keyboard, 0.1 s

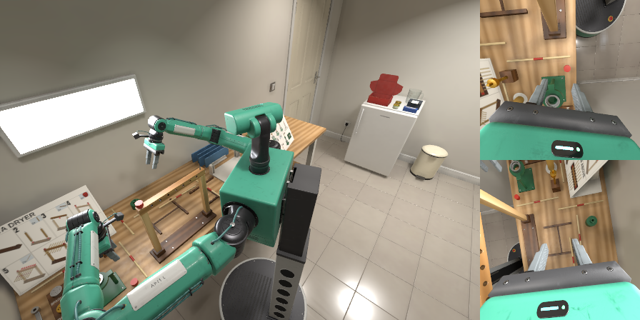R -461 659 883, -28 90 -32, -75 0 66, 50. L -512 791 486, 9 99 10, 57 3 -82, 50. Base. Camera 1865, -1 59 81, 100 2 0

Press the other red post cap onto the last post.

L> f23 s6 k1 e2 j1
